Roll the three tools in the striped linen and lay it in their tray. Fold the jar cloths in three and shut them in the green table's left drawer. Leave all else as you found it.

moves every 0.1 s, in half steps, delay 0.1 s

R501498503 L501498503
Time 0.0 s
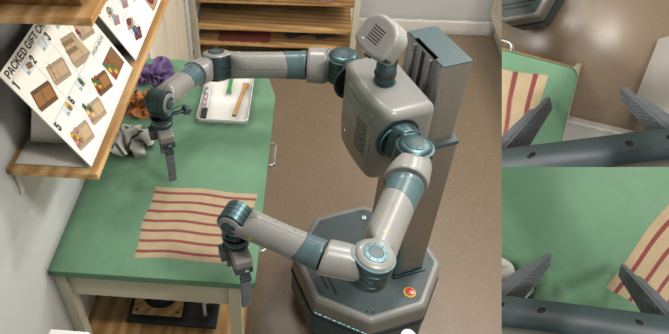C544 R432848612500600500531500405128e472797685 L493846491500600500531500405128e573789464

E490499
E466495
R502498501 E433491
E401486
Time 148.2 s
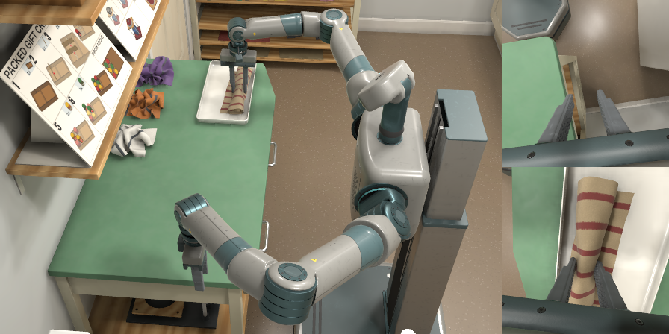C544 R489853720500600499400500510034e574783720 L469834486501600500490500401044e522754420

R502500499500500500512
hold
hold
hold
R502494499
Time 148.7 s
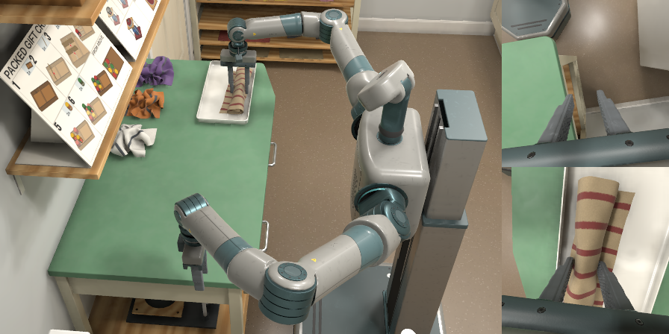C544 R489853721500600499400500510046e574783720 L469834486501600500490500401044e522754420

R500486500
R497478500
R496474501
R497478500
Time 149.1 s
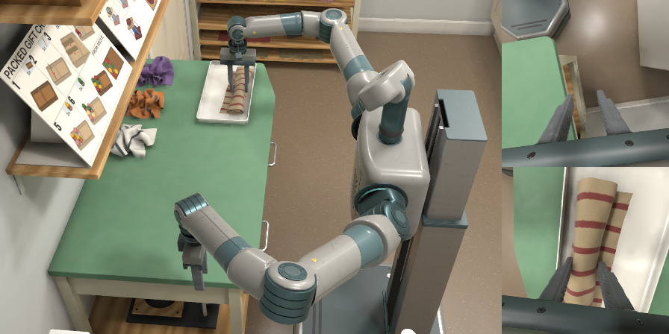C544 R488851721500600499400500510046e574782720 L469834486501600500490500401044e522754420

hold
hold
hold
R500498497502500499540
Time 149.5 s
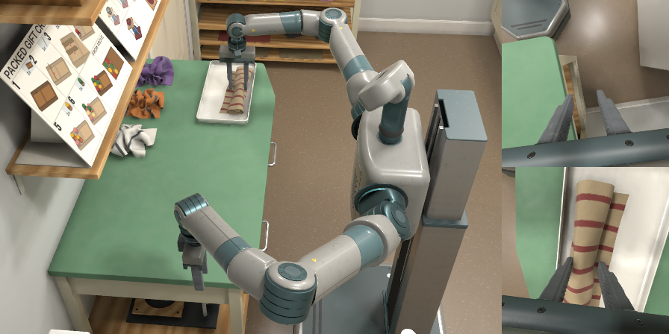C544 R488849721500600499400500510046e574782720 L469834486501600500490500401044e522754420

R496498498502500499540
R494498499500500500536
R490496500
R490496500
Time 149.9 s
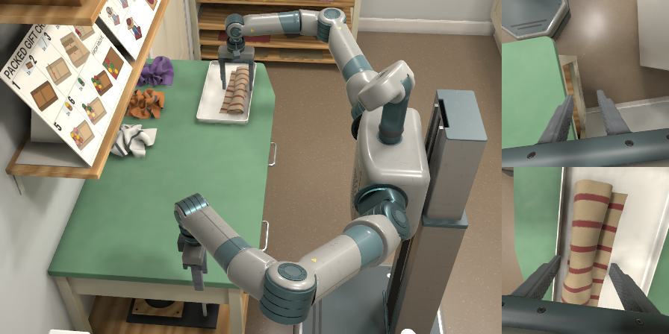C544 R487850721500600500400500510100e572781720 L469834486501600500490500401044e522754420

R487496500
R487498500
R487498500
R488498501
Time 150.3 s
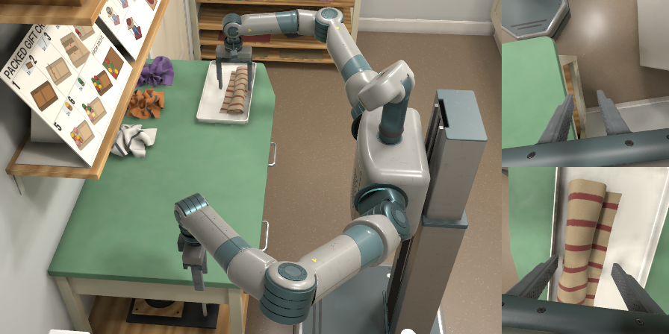C544 R485849721500600499400500510100e570781719 L469834486501600500490500401044e522754420

R488498501
R487498500
R489498498
R489496498
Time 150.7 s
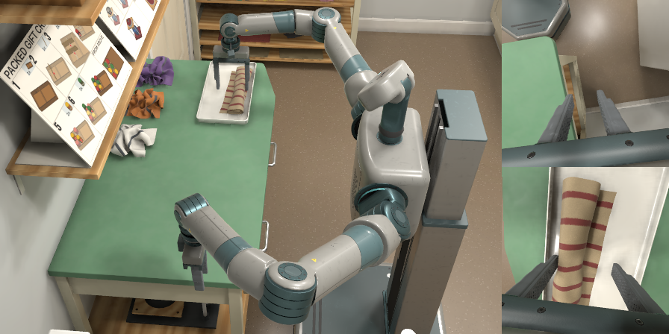C544 R482850721500600499400500510100e568780718 L469834486501600500490500401044e522754420

R490494500
R490492500
R490492500
R490490500
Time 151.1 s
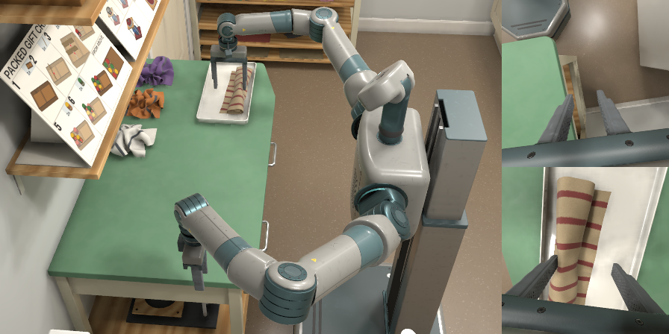C544 R480849722500600499400500510100e565779717 L469834486501600500490500401044e522754420

R490490500
R490490500
R490490500
R490492500
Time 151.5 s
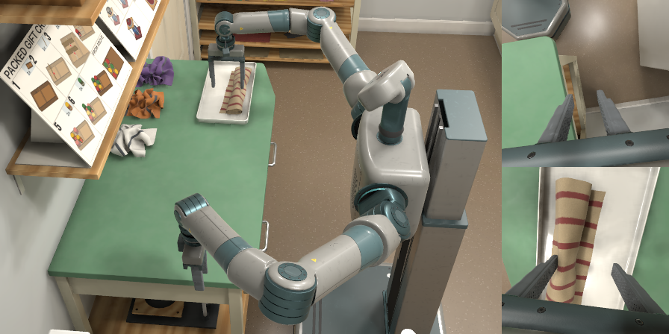C544 R478848722500600499400500510100e563779717 L469834486501600500490500401044e522754420

R489492498
R487492500
R487492500e480488490
R488492501
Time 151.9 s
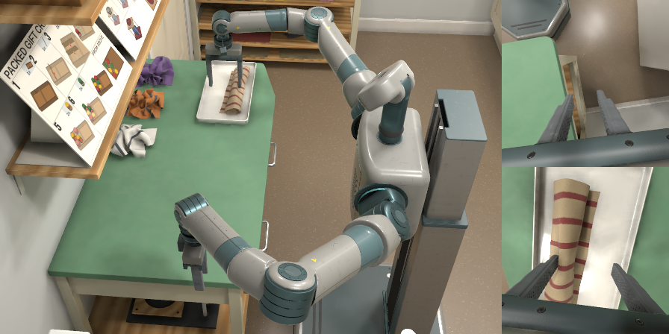C544 R475847722500600499400500510100e561778716 L469834486501600500490500401044e522754420

R490492500
R490494500
R488496501
R487496500
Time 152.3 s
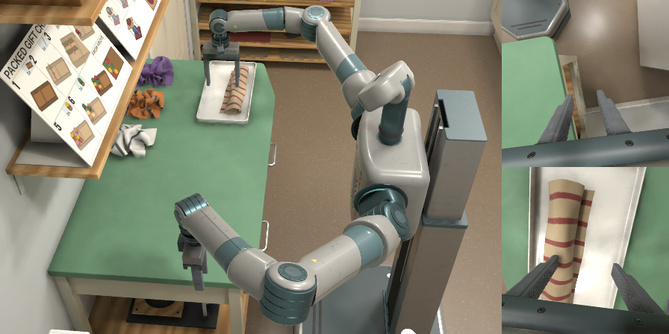C544 R473846722500600499400500510100e558776714 L469834486501600500490500401044e522755420

R487496500
R489498498
R489498498
R488500501
